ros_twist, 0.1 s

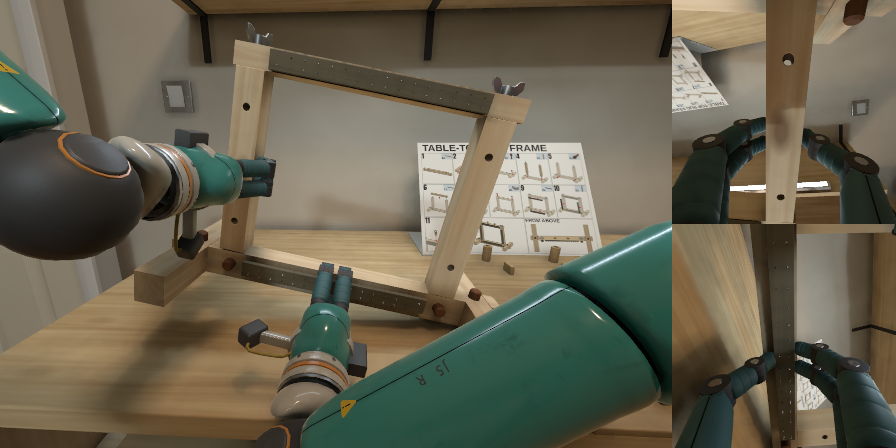R 569 6 70, 100 -8 6, -7 -17 98, 17, tips 0 -17 145, 12 18 146, -12 17 146. L 599 125 234, 99 -12 -1, 12 97 20, 29, tips 0 24 145, 12 -23 146, -12 -23 146. Base. Head 0 15. Camera 201 0 265, 96 0 -27, 0 -100 0

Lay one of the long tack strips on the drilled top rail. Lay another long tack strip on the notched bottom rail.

right_twist: {linear: {x: 0.000, y: 0.000, z: 0.000}, angular: {x: 0.00, y: 0.00, z: 0.00}}
right_gripper: {position: 0.016}
right_thumb: {thumb_x: 0.000, thumb_y: -0.060, thumb_z: 0.020}
right_index: {index_x: 0.000, index_y: 0.040, index_z: 0.010}
right_middle: {middle_x: 0.000, middle_y: 0.050, middle_z: 0.010}
left_twist: {linear: {x: 0.000, y: 0.000, z: 0.000}, angular: {x: 0.00, y: 0.00, z: 0.00}}
left_gripper: {position: 0.015}
left_thumb: {thumb_x: 0.000, thumb_y: 0.000, thumb_z: 0.000}
left_index: {index_x: 0.000, index_y: 0.000, index_z: 0.000}
left_middle: {middle_x: 0.000, middle_y: 0.000, middle_z: 0.000}
cmd_vel: {linear: {x: 0.000, y: 0.000}, angular: {z: 0.00}}
head: {pan: 0.00, tilt: 0.00}
